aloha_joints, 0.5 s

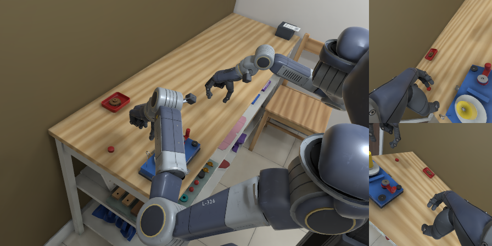R joints 104 54 -94 117 51 -66 7, 398 -346 174, 0 0 -100, 100 8 0, 45, tips 15 17 124, 24 77 125, 6 77 125, -10 40 66, -22 39 59. L joints 13 51 -67 84 32 -70 26, 532 -44 161, -1 0 -100, -85 53 1, 44, tips 15 -17 125, 24 -76 126, 6 -77 125, -10 -40 66, -21 -39 59. Torso joints 662. Base. Camera 212 556 820, 24 -71 -66, -89 -43 15
[0.229, 0.889, -1.171, 1.461, 0.552, -1.224, 0.456, 0.46, 0.015, -0.017, 0.125, 0.024, -0.076, 0.126, 0.006, -0.077, 0.125, -0.010, -0.040, 0.066, -0.021, -0.039, 0.059, 1.811, 0.941, -1.649, 2.049, 0.893, -1.147, 0.126, 0.47, 0.015, 0.017, 0.124, 0.024, 0.077, 0.125, 0.006, 0.077, 0.125, -0.010, 0.040, 0.066, -0.022, 0.039, 0.059, 0.662, 0.000, 0.000, 0.000]

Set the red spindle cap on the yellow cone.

[0.094, 0.940, -1.121, 0.965, 0.619, -0.907, 0.329, 0.46, 0.015, -0.017, 0.125, 0.024, -0.077, 0.126, 0.006, -0.077, 0.125, -0.010, -0.041, 0.065, -0.021, -0.039, 0.059, 1.813, 0.941, -1.650, 2.050, 0.893, -1.146, 0.125, 0.47, 0.015, 0.017, 0.124, 0.024, 0.078, 0.126, 0.006, 0.077, 0.125, -0.010, 0.041, 0.066, -0.021, 0.039, 0.059, 0.662, 0.000, 0.000, 0.000]
